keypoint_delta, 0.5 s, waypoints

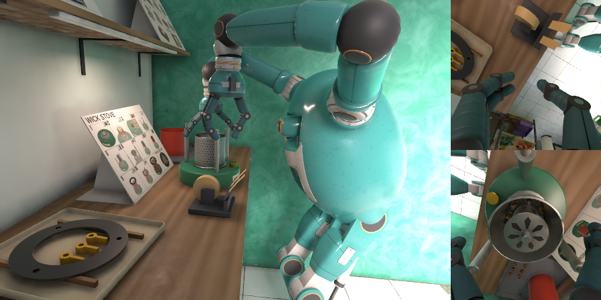R -49 211 1070, -1 100 1, -94 0 -34, 126, tips 0 -98 130, 12 96 134, -12 96 134. L 3 129 694, -1 100 0, 94 1 33, 35, tips 0 27 145, 12 -25 146, -12 -25 147. Base. Camera 386, 1 24 97, 100 -4 0

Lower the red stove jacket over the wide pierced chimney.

R499490500502499499502501501t500495496i500506495m500506495 L499501500505499502497499498t500500500i500501500m500500500 B500500500
